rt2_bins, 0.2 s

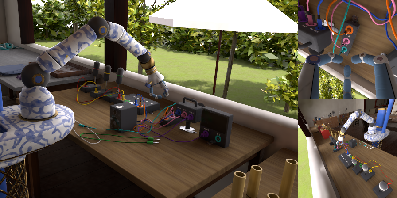R 705 -134 903, 34 -34 -88, 28 93 -25, 23, tips 0 -21 133, 16 10 133, -16 9 133. Base. Camera -425 -1163 1376, 67 68 -31, 72 -69 5

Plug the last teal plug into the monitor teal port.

0 89 154 130 131 141 146 216 128 129 128 128 128 128 128 128 128 128 128 128
